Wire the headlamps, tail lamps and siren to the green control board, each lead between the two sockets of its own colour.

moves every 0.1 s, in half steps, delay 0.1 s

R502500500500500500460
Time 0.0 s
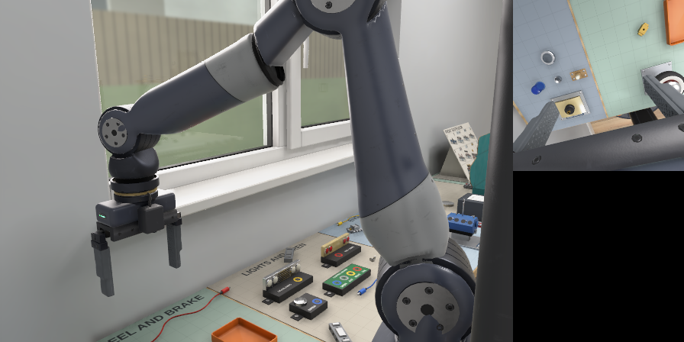C513 R455577402500600500566500575110e526478379

R505504513500500500460
R509512529500500500460
R516524556500494498460
R521536583501486492460
R524544597504472484460
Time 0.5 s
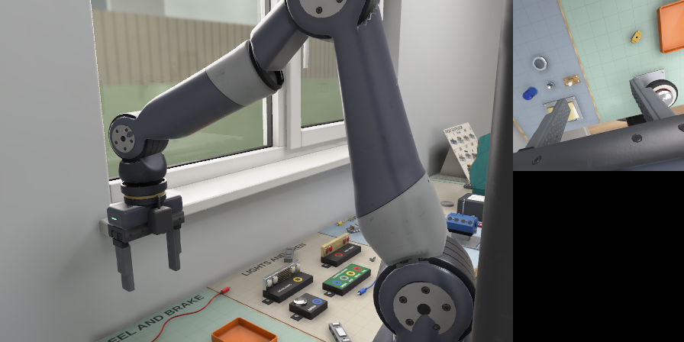C513 R458583413502600501563498578070e522479384

R525546601505454474466
R526542595505442468500
R525538589508438465500
R521536583508436465500
R521536583508436465500
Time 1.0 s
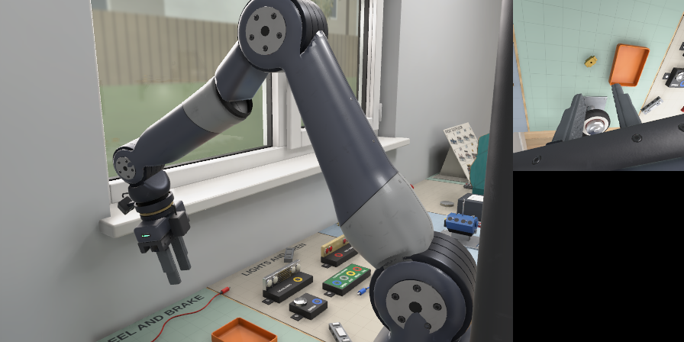C513 R463593436525596512519483597036e510487395

R523536585508436465500
R523536585508434465500
R521536583508436465500
R521536583508436465500
R521536583508436465500
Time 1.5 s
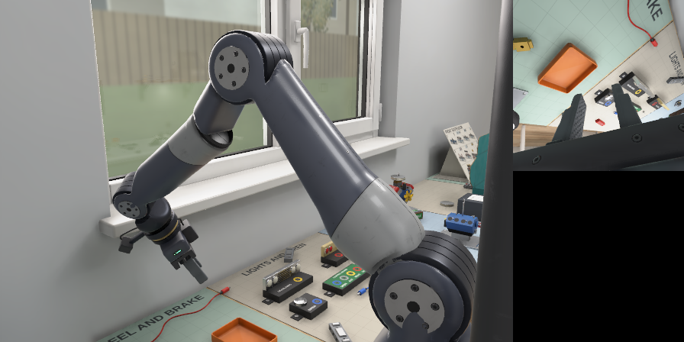C513 R469604459541583538455482588036e500498404

R519538585508434465500
R515544588507440469500
R514552594507450473500
R507556587506464481500
R496552570503480490500
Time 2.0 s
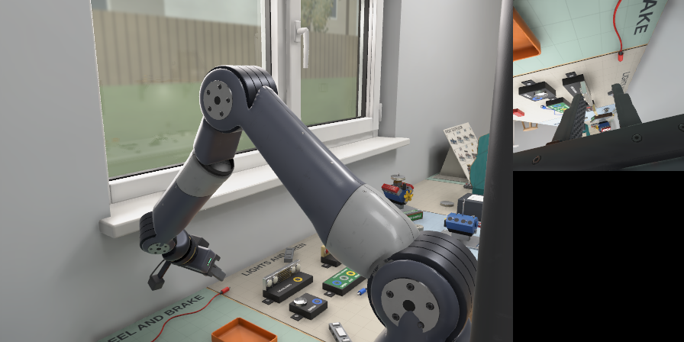C513 R473617483536569563414499551036e494508414

R491542547
R489530527502498500500
R493516513
R498504504
hold
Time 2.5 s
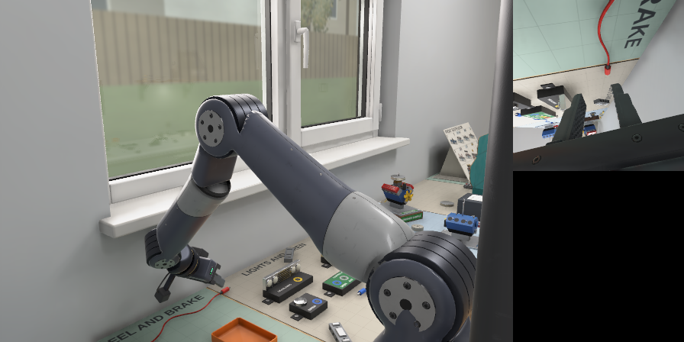C513 R471626493535567566411500546036e491519421

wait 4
R502498498
hold
hold
R502498502500500500490
R505506513
R507516525
R510524535500498500500
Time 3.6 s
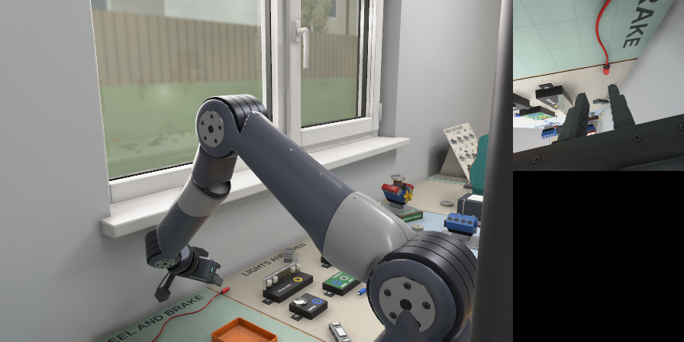C513 R471626494535567566411500546026e491520422

R511528543
R515534548
R513534546
R512532538500498500500
R511532529
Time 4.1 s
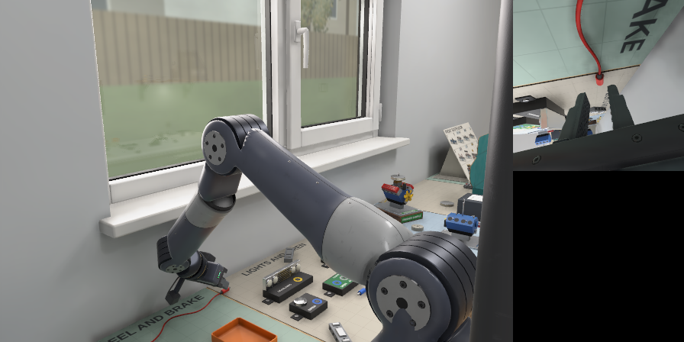C513 R473635506534567566411500546026e492530430

R508526519
R505516511
R504508504
hold
hold
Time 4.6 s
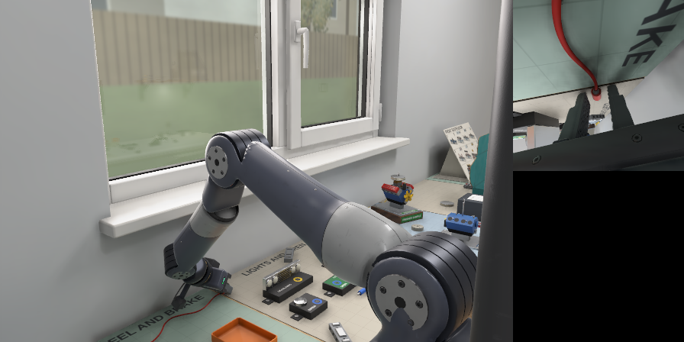C513 R475640511534567566411500545026e493535433

R502502500500500500474
hold
hold
hold
hold
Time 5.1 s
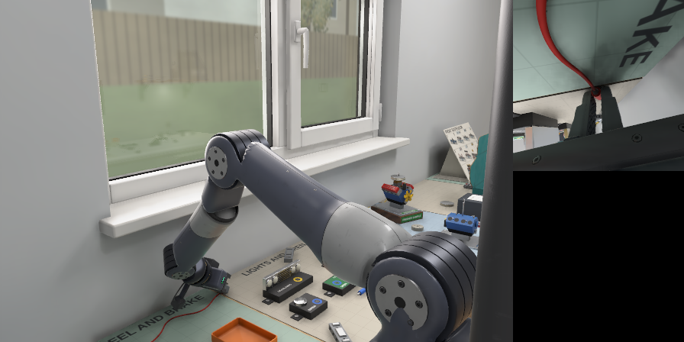C513 R474640511533567567411500545010e492536433

hold
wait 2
R514486485
R520468468
R515444439
R505434414500502502500
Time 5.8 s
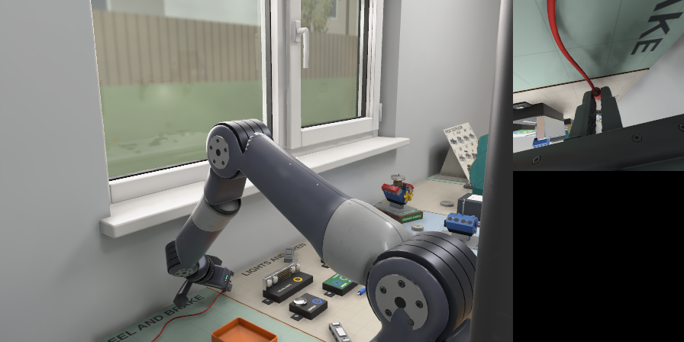C513 R477636506533567566411500545010e493531432

R491432398499508506500
R479438393497516512500
R466440390496526518500
R459442391496534522500
R453442394493540527500
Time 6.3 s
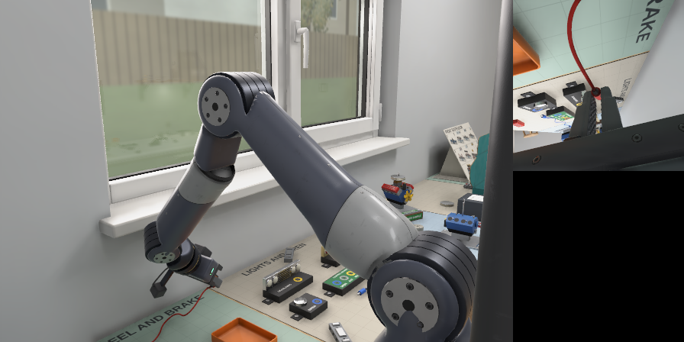C513 R472619478535571560418492557010e493511415

R447442398492546533500
R442438399492550537500
R442436405492550535500
R437428413492550535500
R434422418492552537500
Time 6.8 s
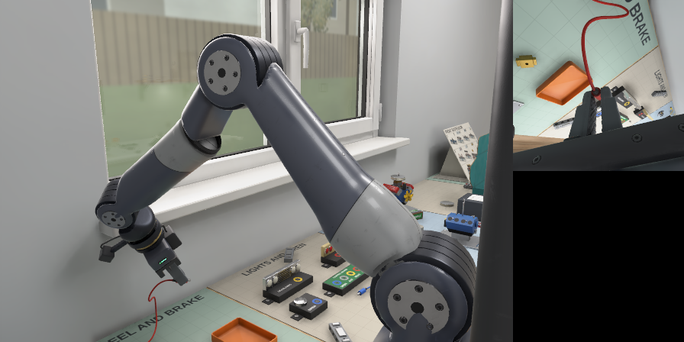C513 R457602452533585541456476586010e496499400

R437414427492552537500
R439408433492550537500
R440400441492550537500
R443394448492550537500
R454388457492550537500
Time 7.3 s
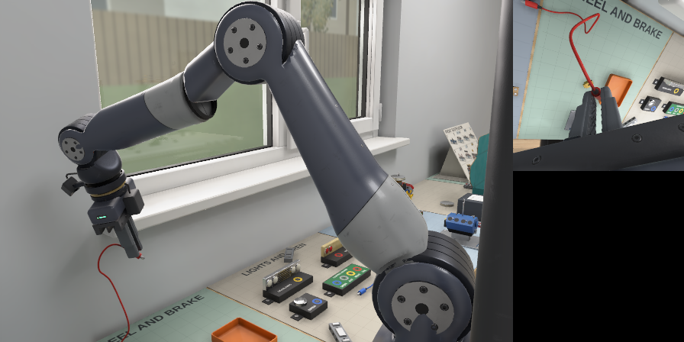C513 R440578434516596522509476597010e503491392

R463382466492550537500
R477376475492548535500
R492374485495544532500
R513376495495536526500
R530378503496530522500
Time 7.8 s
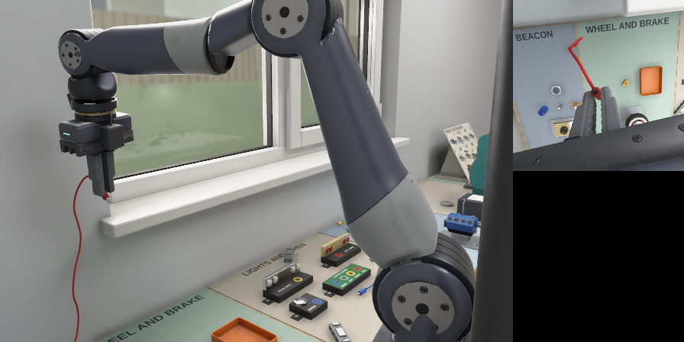C513 R433545427492599514555492583010e514483387

R545390513497520514500
R555406516499512508500
R556426518500506504500
R551444516
R537466512
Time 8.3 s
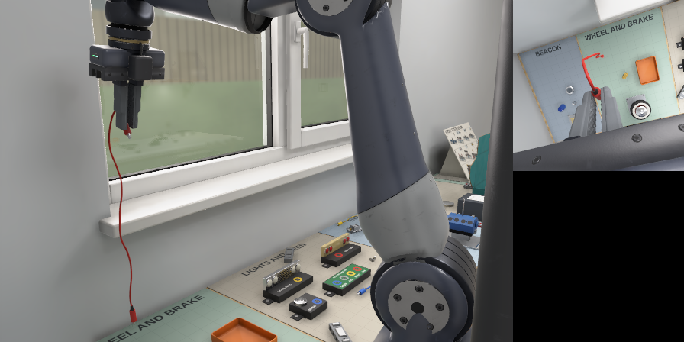C513 R446520430484598514567500575010e528478384

R523480509
R512490503
hold
hold
hold
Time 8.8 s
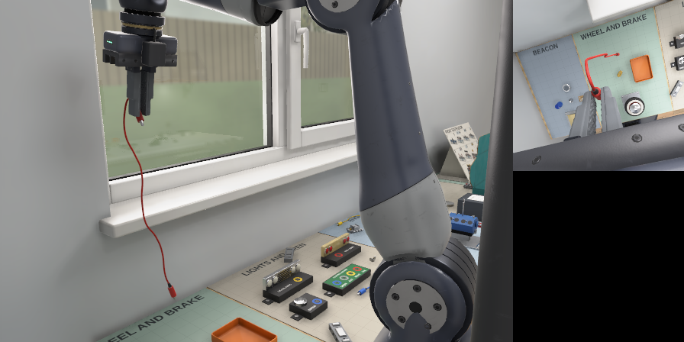C513 R450516432485598514566500575010e531477383

hold
hold
R502500502
hold
hold
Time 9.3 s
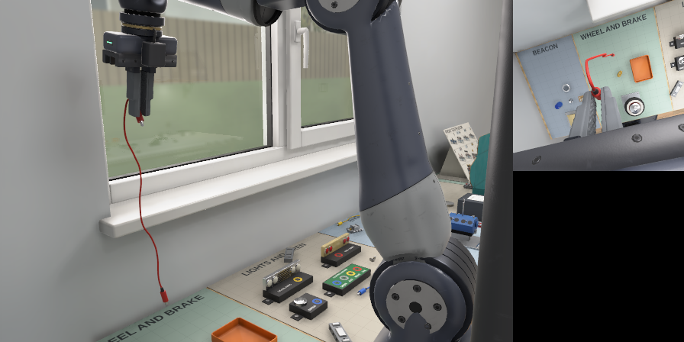C513 R450516432485598514566500575010e530477383

hold
hold
hold
hold
hold
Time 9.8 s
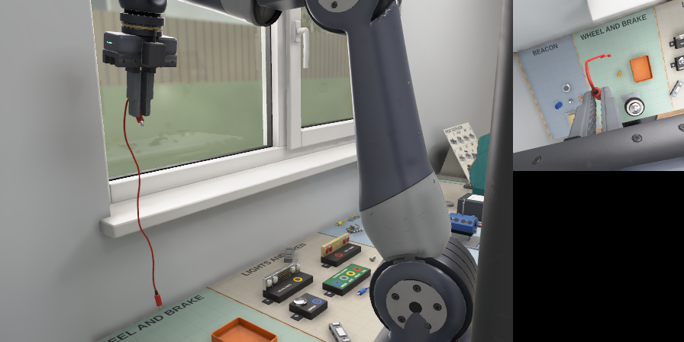C513 R450516432485598514566500575010e530477383

hold
hold
hold
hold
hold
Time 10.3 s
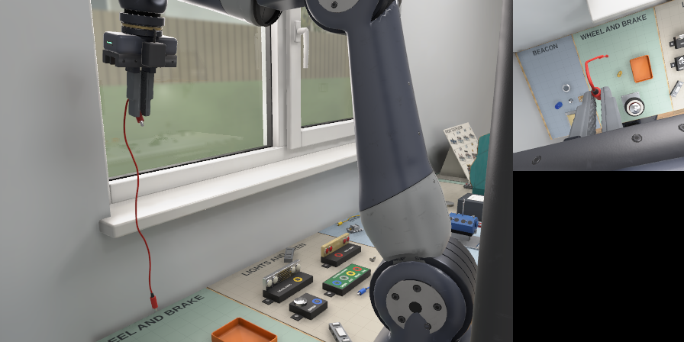C513 R450516432485598514566500575010e530477383

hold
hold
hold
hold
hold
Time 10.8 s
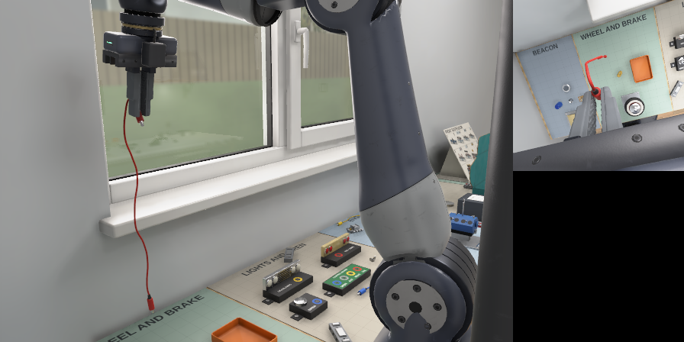C513 R450516432485598514566500575010e530477383

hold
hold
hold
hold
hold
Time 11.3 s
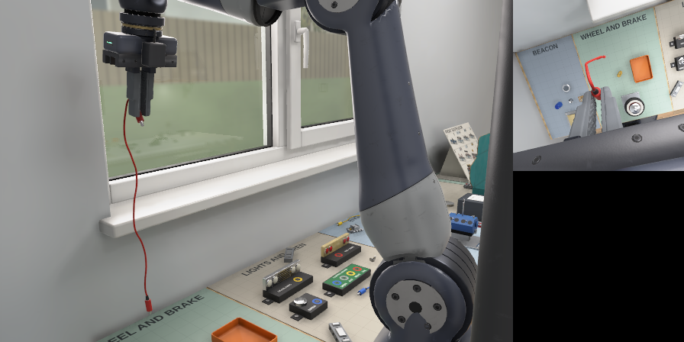C513 R450516432485598514566500575010e530477383

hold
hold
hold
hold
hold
